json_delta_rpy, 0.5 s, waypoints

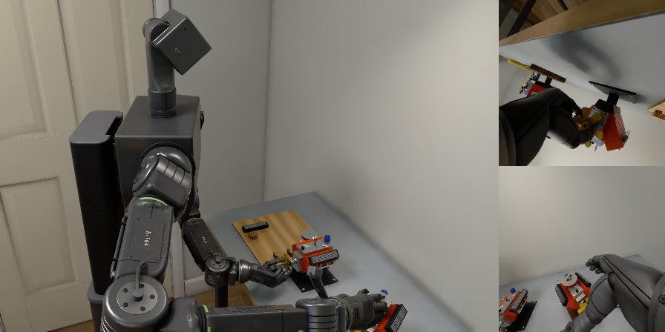R 449 -328 274, 1 81 -58, 100 -1 1, 81, tips 12 -21 97, 17 101 98, 3 101 98, -11 101 96, -23 96 79. L 369 19 81, 78 58 21, -61 67 42, 8, tips 13 -24 104, 13 -54 104, 5 -37 55, -8 -35 49, -18 -35 44. Base. Camera 206 -1035 940, 4 89 -45, 100 -4 2

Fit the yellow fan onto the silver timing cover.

{"right": {"position": {"x": 0.0, "y": 0.1, "z": 0.0}, "thumb": {"thumb_x": -0.9, "thumb_y": 0.7, "thumb_z": 0.7}, "index": {"index_x": -0.1, "index_y": -0.6, "index_z": 0.2}, "middle": {"middle_x": 0.1, "middle_y": -0.4, "middle_z": 0.6}, "ring": {"ring_x": 0.1, "ring_y": -0.3, "ring_z": -0.4}, "little": {"little_x": -0.2, "little_y": 1.2, "little_z": -1.4}}, "left": {"position": {"x": 4.1, "y": 3.9, "z": -1.2}, "rotation": {"roll": 0.2, "pitch": -0.4, "yaw": 0.5}, "grip": 0.00, "thumb": {"thumb_x": 1.0, "thumb_y": -4.9, "thumb_z": -1.1}, "index": {"index_x": 0.5, "index_y": 4.7, "index_z": -1.1}, "middle": {"middle_x": 0.0, "middle_y": -0.1, "middle_z": 0.2}, "ring": {"ring_x": -0.1, "ring_y": 0.0, "ring_z": 0.1}, "little": {"little_x": 0.2, "little_y": 0.0, "little_z": 0.0}}}
